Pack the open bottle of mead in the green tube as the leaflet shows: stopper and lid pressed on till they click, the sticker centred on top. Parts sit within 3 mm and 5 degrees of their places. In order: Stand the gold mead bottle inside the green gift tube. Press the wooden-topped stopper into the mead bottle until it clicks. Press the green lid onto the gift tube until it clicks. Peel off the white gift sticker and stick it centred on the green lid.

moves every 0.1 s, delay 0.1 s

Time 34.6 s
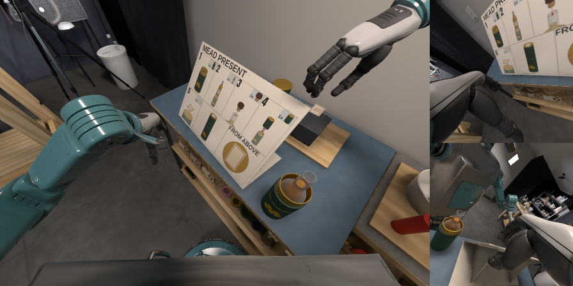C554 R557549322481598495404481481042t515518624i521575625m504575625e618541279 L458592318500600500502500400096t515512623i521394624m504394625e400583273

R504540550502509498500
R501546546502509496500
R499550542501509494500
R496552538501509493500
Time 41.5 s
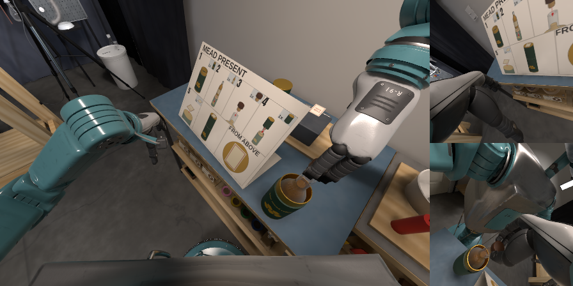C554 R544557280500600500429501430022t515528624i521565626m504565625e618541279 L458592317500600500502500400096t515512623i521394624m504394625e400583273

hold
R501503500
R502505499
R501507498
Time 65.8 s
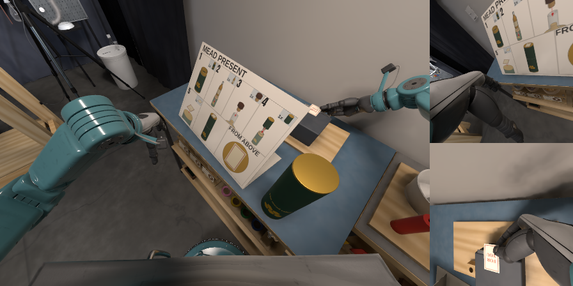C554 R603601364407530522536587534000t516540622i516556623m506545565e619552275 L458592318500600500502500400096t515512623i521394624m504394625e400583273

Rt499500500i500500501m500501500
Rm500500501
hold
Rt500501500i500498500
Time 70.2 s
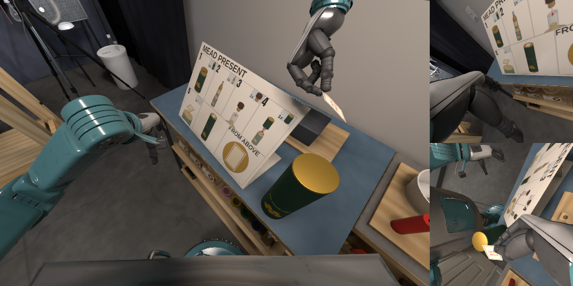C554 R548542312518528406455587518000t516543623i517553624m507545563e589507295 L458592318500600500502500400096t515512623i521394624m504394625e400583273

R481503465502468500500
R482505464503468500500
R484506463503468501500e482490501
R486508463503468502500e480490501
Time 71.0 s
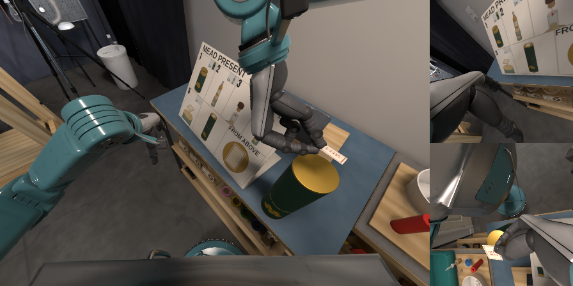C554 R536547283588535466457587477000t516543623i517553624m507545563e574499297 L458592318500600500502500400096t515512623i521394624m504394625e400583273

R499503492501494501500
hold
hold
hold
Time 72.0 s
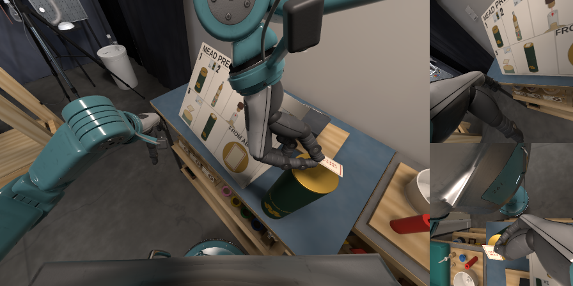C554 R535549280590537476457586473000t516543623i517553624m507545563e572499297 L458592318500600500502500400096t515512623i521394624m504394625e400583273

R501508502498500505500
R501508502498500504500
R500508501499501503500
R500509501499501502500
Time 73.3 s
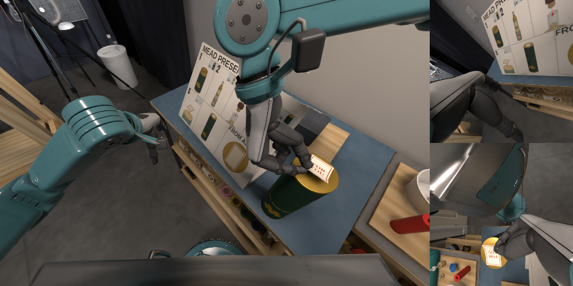C554 R536556281586544474449581470000t516543623i517554624m507545563e576505299 L458592318500600500502500400096t515512623i521394624m504394625e400583273

R500500501497500503500
R500500501496500504500
R501500501494500505500
R501500501493500507500
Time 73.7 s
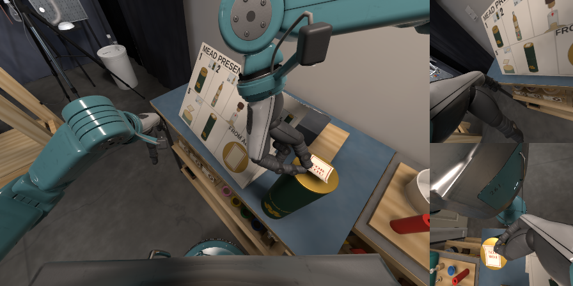C554 R535557281584547472446577466000t516543623i517554624m507545563e578506299 L458592318500600500502500400096t515512623i521394624m504394625e400583273

R501500501492500508500
R501501500491500509500
R500501500492500508500
R500500501494501507500
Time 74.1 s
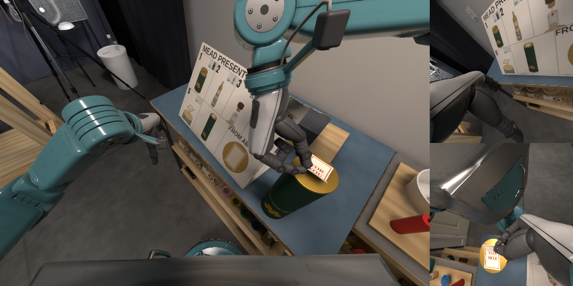C554 R536557281578553466437566458000t516543623i517554624m507545563e583511299 L458592318500600500502500400096t515512623i521394624m504394625e400583273

R500500501496501505500
R501500500498500503500
hold
hold
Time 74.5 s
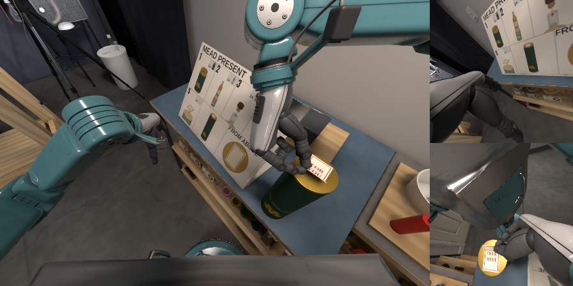C554 R536557281574556462432558454000t516543623i517554624m507545563e586514299 L458592318500600500502500400096t515512623i521394624m504394625e400583273

hold
R500500500499500501500e500497500
R500500500497500502500
R501500501496500504500
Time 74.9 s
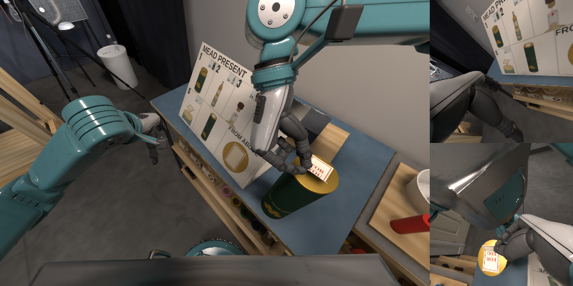C554 R536557281573557462432557454000t516543623i517554624m507545563e586513299 L458592318500600500502500400096t515512623i521394624m504394625e400583273

R501500502494500506500
R502500502492500508500
R502500502490500510500
R502500503489500512500
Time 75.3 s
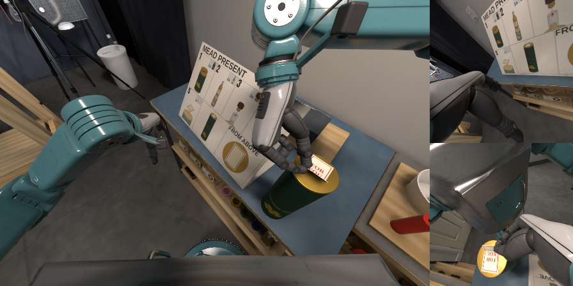C554 R536557281568559457428546449000t516543623i517554624m507545563e589517299 L458592318500600500502500400096t515512623i521394624m504394625e400583273

R503501503488500513500
R503501503488500512500
R503501502488500512500
R503500503488500513500
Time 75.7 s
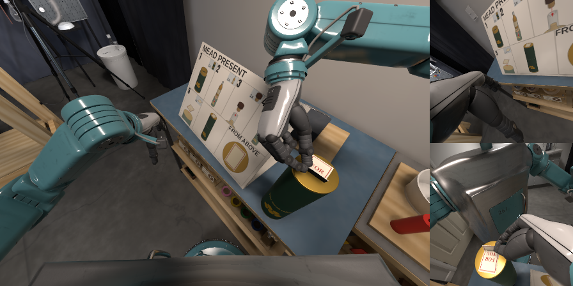C554 R537557282557562446421523443000t516543623i517554624m507545563e593524298 L458592318500600500502500400096t515512623i521394624m504394625e400583273

R503500503488500512500e506513498
R502501502489500511500
R502501502490500510500
R502501502493500507500
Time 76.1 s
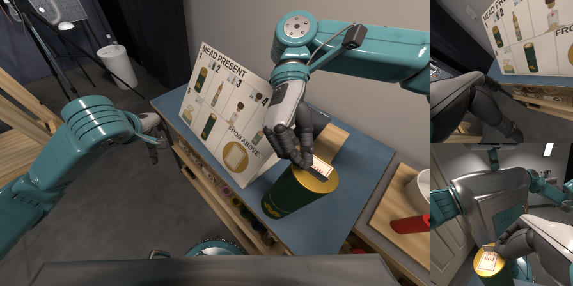C554 R537557283547561436419501441000t516543623i517554624m507545563e596531297 L458592318500600500502500400096t515512623i521394624m504394625e400583273

R501501501496500505500
hold
hold
R500502500
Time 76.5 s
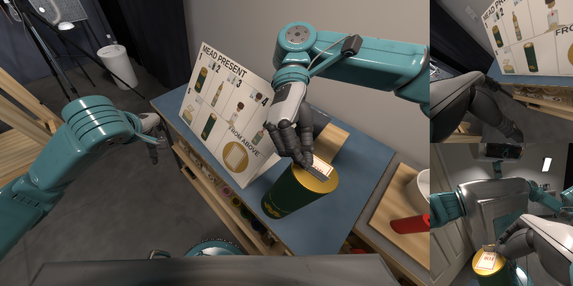C554 R538558283540560431420487442000t517543623i517554624m507545563e597534297 L458592318500600500502500400096t515512623i521394624m504394625e400583273

hold
R500503500
R500504500
hold
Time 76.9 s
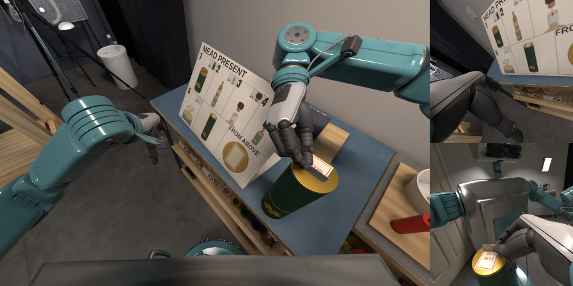C554 R538558283540560431420487442000t517544622i517554624m507545563e597534297 L458592318500600500502500400096t515512623i521394624m504394625e400583273

hold
hold
Rt500506498i500492497
R501503501t499503499i500494498
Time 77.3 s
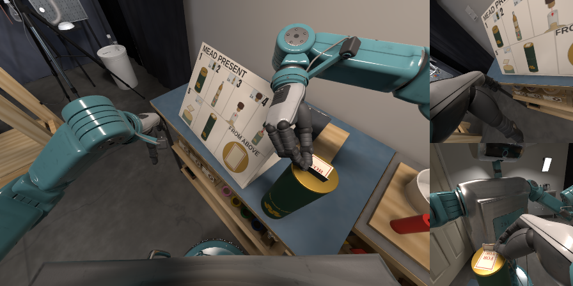C554 R538558283540560431420487442000t518545622i517555625m507545563e597535297 L458592318500600500502500400096t515512623i521394624m504394625e400583273

Rt499501500i500496499
Rt498500500i500497499
Ri500497499m500500501
Rt498499501m500500502
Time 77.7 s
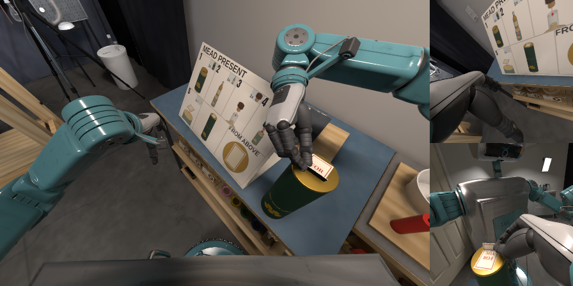C554 R538558283540560431420486442000t518544622i516556625m507545563e597535297 L458592318500600500502500400096t515512623i521394624m504394625e400583273

Rt498499501i500498500m500499503
Rt498499501m500499503
Rm500500503
R502502500
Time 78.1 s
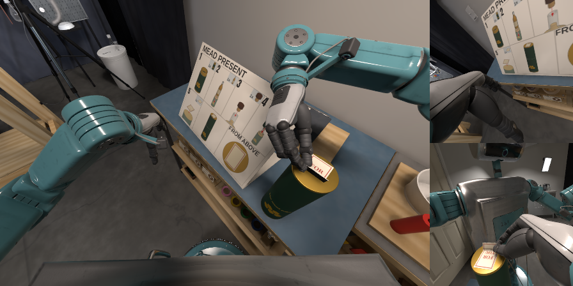C554 R538559283540560431420487442000t517543624i516556625m507544566e597535297 L458592318500600500502500400096t515512623i521394624m504394625e400583273

R502504500m500500502
R502505500i501497499
R502505500
R502505500m500500501
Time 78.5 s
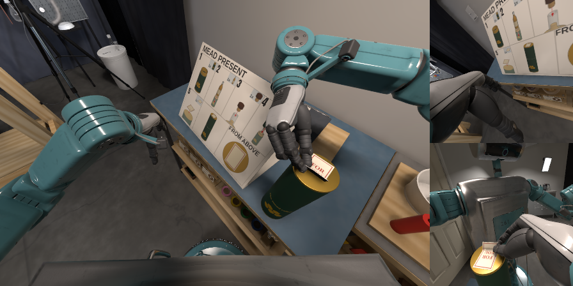C554 R538559283540560431420486442000t516542624i516557626m507544569e597535297 L458592318500600500502500400096t515512623i521394624m504394625e400583273

R503506500i500496499
Ri500496499
Rt497499500
Rt496498501
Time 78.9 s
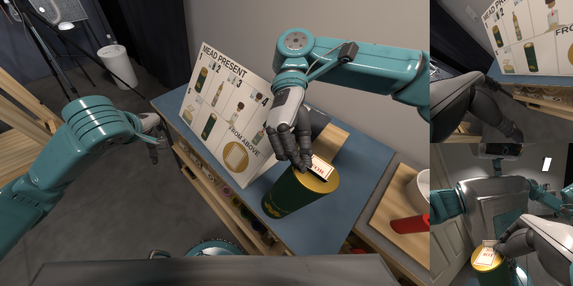C554 R538560284540560431420486442000t519545623i516557626m507544570e598536297 L458592318500600500502500400096t515512623i521394624m504394625e400583273

hold
R501503499t497498500i500497499
R498502497t499499500i500499500
R494501495t500499500i500501500
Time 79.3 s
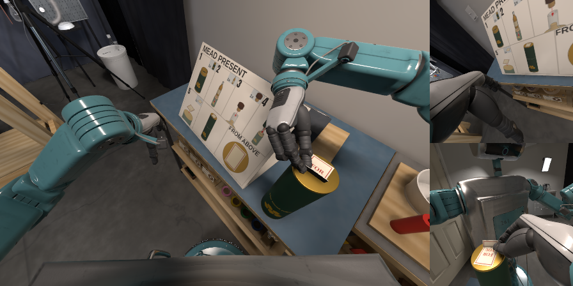C554 R538560284540560431420486442000t519545623i516557626m507544570e598536297 L458592318500600500502500400096t515512623i521394624m504394625e400583273

R493501494t500499500i500502500
R493500494t500498500i500503500
Rt499497500i499503500
Rt498490501i499507500m500500501
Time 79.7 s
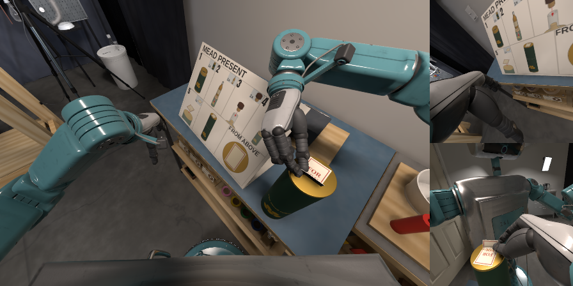C554 R536560281540560431420487442000t519545623i516558626m507544570e596536298 L458592318500600500502500400096t515512623i521394624m504394625e400583273

Rt496483501i499509500m500500502
Rt495482501i499506500
Rt494484501m499500502
Rt494487501m499500502
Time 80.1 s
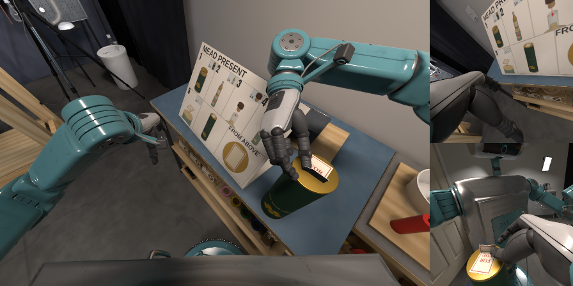C554 R535560281540560431420487442008t519531623i515566626m507544571e596536298 L458592318500600500502500400096t515512623i521394624m504394625e400583273

Rt493489501
R501499500t492490501m500500502
R503496500t491491501
R506496497
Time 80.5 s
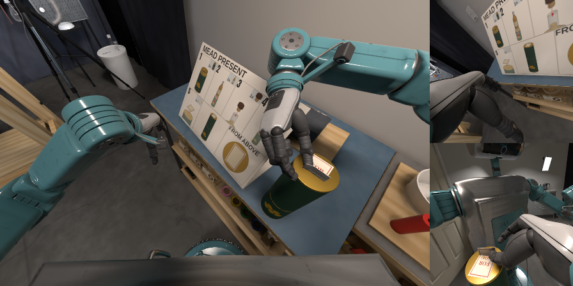C554 R535559281540560431420487442014t518526623i515566626m506544573e596535298 L458592318500600500502500400096t515512623i521394624m504394625e400583273

R508498494t494496501
R505499492t497499501e507496496
R501500492t498501500
R497501493499500500500t499502500
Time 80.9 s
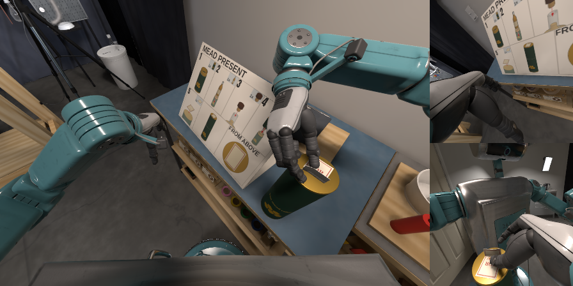C554 R537557279540560431420487442020t511520625i515566626m506544574e599534296 L458592318500600500502500400096t515512623i521394624m504394625e400583273

R496501495t500504500
Rt501505500
R499501498t501506500
Rt501505499
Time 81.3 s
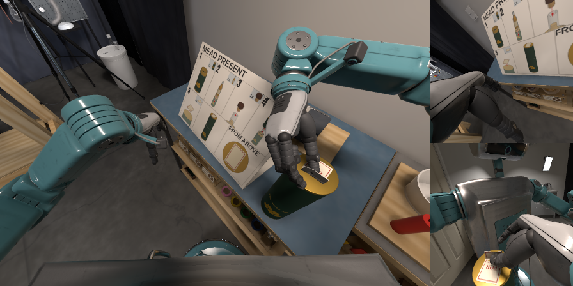C554 R536557277541559431420487442018t512522625i515566626m506544574e598534296 L458592318500600500502500400096t515512623i521394624m504394625e400583273

R500500500t501505499
Rt501504499
hold
Rt501500500
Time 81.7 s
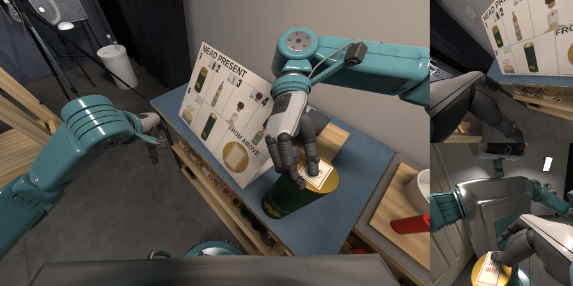C554 R536557277540559430420487442012t514528624i515566626m506544574e599534296 L458592318500600500502500400096t515512623i521394624m504394625e400583273

Rt501499500
R500500500501500499500
R501499501503500497500
R503499502505500495500
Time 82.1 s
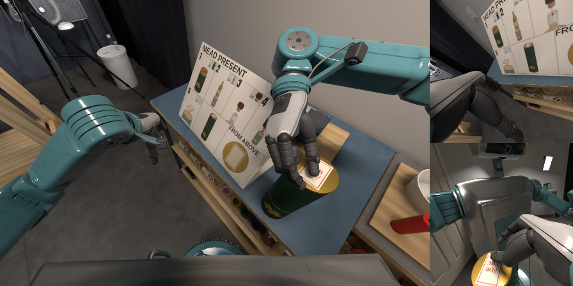C554 R536557277541560431420487442012t515528624i515566626m506544574e598534296 L458592318500600500502500400096t515512623i521394624m504394625e400583273

R506499503506500494500
R509499506506500494500
R511499508504500496500
R511501509
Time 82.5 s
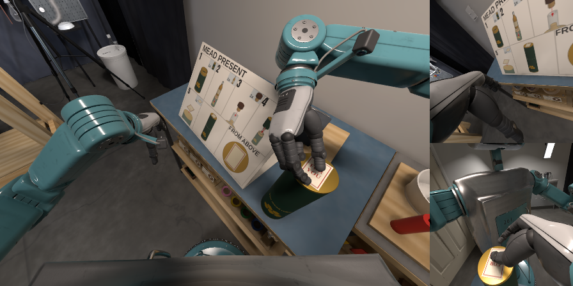C554 R539557279546562436419500441012t515528624i515566626m506544574e599531296 L458592318500600500502500400096t515512623i521394624m504394625e400583273

R509504507
R505506504
R502505502
R501504501
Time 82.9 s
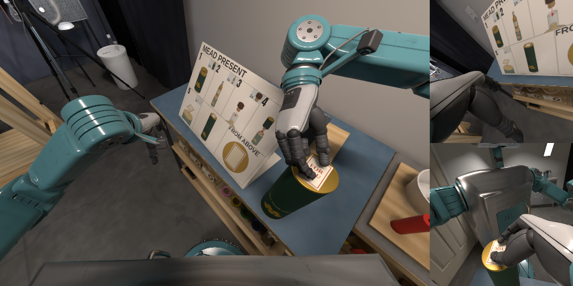C554 R543559281546562436419500441012t515528624i515566626m506544574e601531295 L458592318500600500502500400096t515512623i521394624m504394625e400583273

R500503500
R500504500
hold
hold
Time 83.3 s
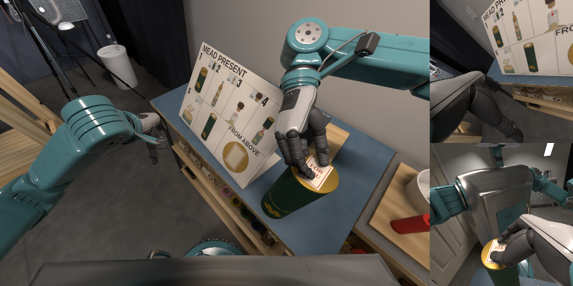C554 R543559282546562436419500441012t516527624i516566626m506544574e601532295 L458592318500600500502500400096t515512623i521394624m504394625e400583273

hold
R501497500
R501492499t498500501
R500492499t499500500e501494499
Re499493500
hold
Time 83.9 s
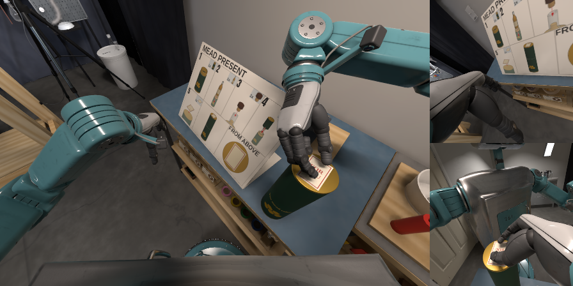C554 R543557281546562437419500441013t515527625i515566626m506544574e601531295 L458592318500600500502500400096t515512623i521394624m504394625e400583273

hold
R500495501t500497500i500502500
R499489501t500492500i500508500
R496481503t500487500i500513500
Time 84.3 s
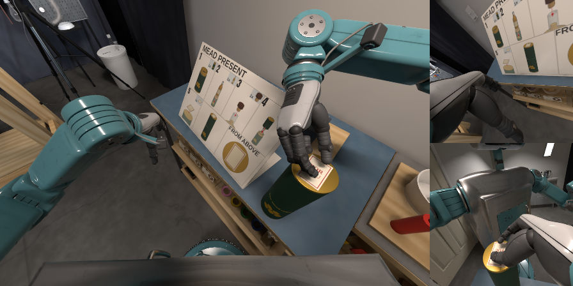C554 R543556282546562436419500441013t515527624i515567626m506544574e600529295 L458592318500600500502500400096t515512623i521394624m504394625e400583273

R492474507t500483500i500517500
R485472514t500484500i500516500
R478474520
R476477521
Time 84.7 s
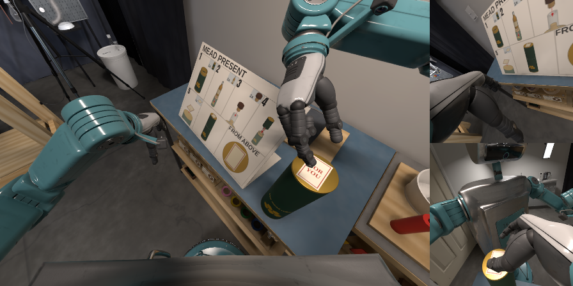C554 R539546285546562437419501441039t515510624i515585626m506544574e596525297 L458592318500600500502500400096t515512623i521394624m504394625e400583273

R479481519
R485487514e479489506
R491492508e487492503
R496496503
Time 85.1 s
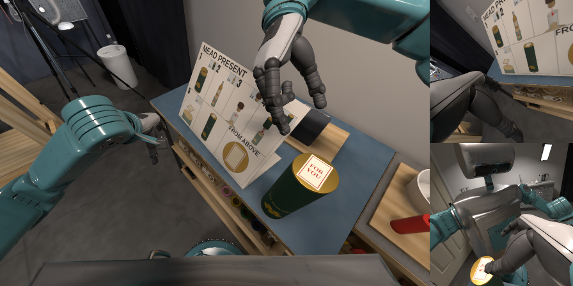C554 R530538293546562436419500441047t515504624i515589626m506544574e584520302 L458592318500600500502500400096t515512623i521394624m504394625e400583273

R499499501
hold
hold
hold
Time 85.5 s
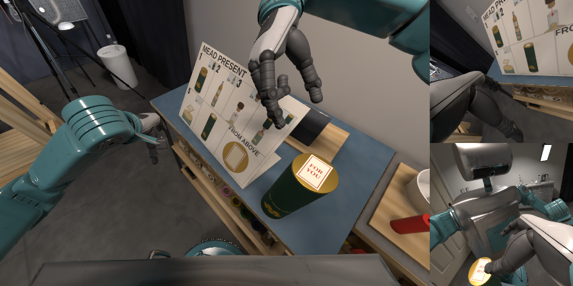C554 R529537294546562436419500441047t515504624i515589626m506544574e583520302 L458592318500600500502500400096t515512623i521394624m504394625e400583273

hold
hold
hold
hold
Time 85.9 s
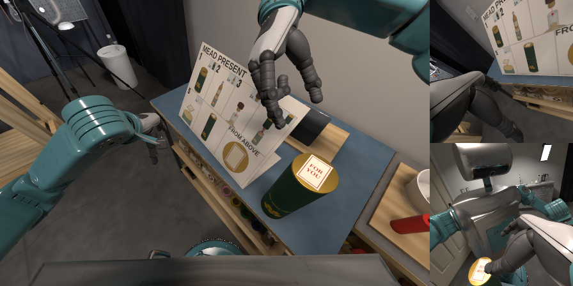C554 R529537294546562437419500441047t515504624i515589626m506544574e583520302 L458592318500600500502500400096t515512623i521394624m504394625e400583273

hold
hold
hold
hold
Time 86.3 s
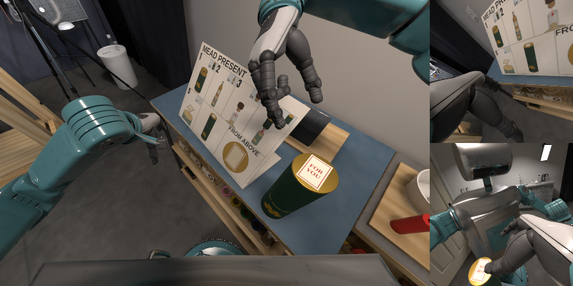C554 R529537294546562437419500441047t515504624i515589626m506544574e583520302 L458592318500600500502500400096t515512623i521394624m504394625e400583273

done
